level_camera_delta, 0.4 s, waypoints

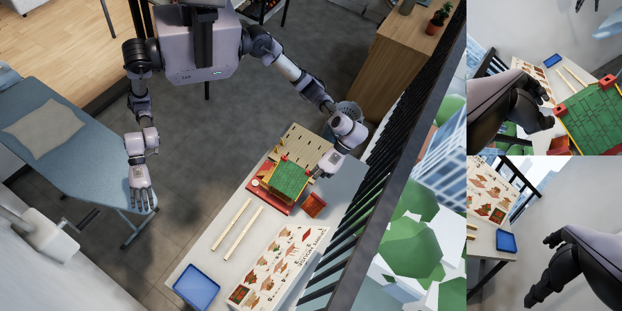R -271 1121 480, 1 91 -41, 32 -39 -86, 96, tips 15 -12 123, 26 105 124, 5 106 125, -16 106 122, -40 102 103. L 406 1078 598, -12 99 6, 61 2 80, 30, tips 15 -24 124, 22 -69 125, 5 -70 125, -11 -40 66, -27 -38 59. Base. Camera 1381, 5 85 52, 100 -6 0

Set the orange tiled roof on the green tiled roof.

R500500500t500500500i500500500m500500500r500500500l500500500 L564579476483508480500t500500500i500500500m500500500r500500500l500500500
